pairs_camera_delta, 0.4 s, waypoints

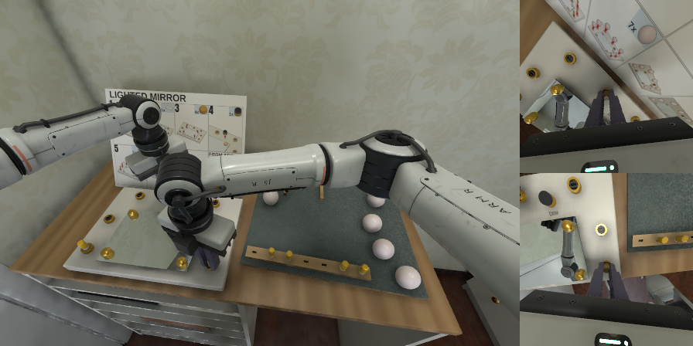R -110 196 481, 0 72 69, 92 27 -28, 13. L -242 62 617, 0 72 69, 69 -51 52, 12. Base. Head -11 44. Camera 1347, 0 -72 -70

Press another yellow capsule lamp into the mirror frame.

R: position x=+0 y=-2 z=-1 rotation rx=+0.0 ry=+0.6 rz=+0.2 grip=+14 | L: position x=+0 y=-2 z=-2 rotation rx=+0.2 ry=+0.1 rz=+0.7 grip=+15 | base forward=+0 left=+0 turn_left=+0.0 | head pan=+0.6 tilt=+0.0
